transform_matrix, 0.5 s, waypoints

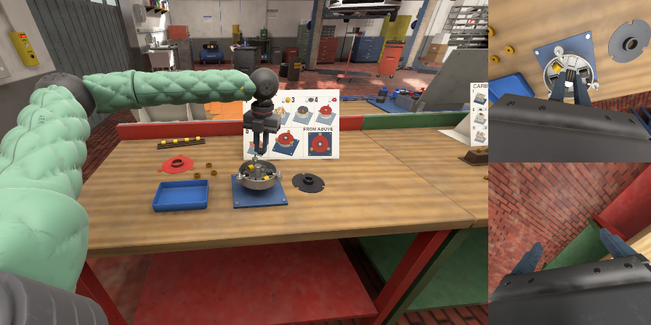R 660 -560 223, 0 0 -100, 0 100 0, 110. L 717 325 152, 0 0 -100, 11 -99 0, 17. Head 31 32. Camera 138 44 504, 72 43 -54, 51 -86 -1
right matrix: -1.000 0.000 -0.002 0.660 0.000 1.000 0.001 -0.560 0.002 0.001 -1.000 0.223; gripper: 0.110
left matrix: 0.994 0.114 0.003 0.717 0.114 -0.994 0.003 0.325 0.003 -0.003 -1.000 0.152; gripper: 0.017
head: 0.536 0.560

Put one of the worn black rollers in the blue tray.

right matrix: -1.000 0.000 -0.002 0.659 0.000 1.000 0.002 -0.559 0.002 0.002 -1.000 0.224
left matrix: 0.944 0.330 0.005 0.601 0.330 -0.944 -0.001 0.438 0.004 0.003 -1.000 0.143; gripper: 0.000
head: 0.535 0.560
